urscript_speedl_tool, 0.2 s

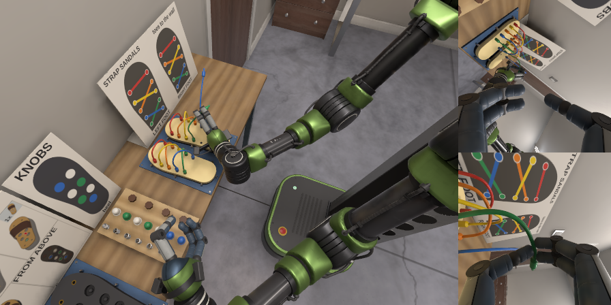R -80 608 495, -54 -27 80, -2 -94 -33, 0, tips 0 -9 130, 12 8 131, -12 9 131. L -93 521 129, -20 13 97, -55 -83 0, 27, tips 0 22 129, 12 -22 130, -12 -21 130. Base. Camera 1586, 3 87 49, 100 -3 0

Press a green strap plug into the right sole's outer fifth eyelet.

speedl(in_tool([-0.033, -0.060, 0.001, 0.52, -0.13, 1.17]), a=5) # right
rq_move(255) # right
set_thumb([0.000, 0.000, 0.000]) # right
set_index([0.000, 0.000, 0.000]) # right
set_middle([0.000, 0.000, 0.000]) # right
speedl(in_tool([0.000, 0.000, 0.000, 0.00, 0.00, 0.00]), a=5) # left
rq_move(201) # left
set_thumb([0.000, 0.000, 0.000]) # left
set_index([0.000, 0.000, 0.000]) # left
set_middle([0.000, 0.000, 0.000]) # left
set_base([0.000, 0.000, 0.00])
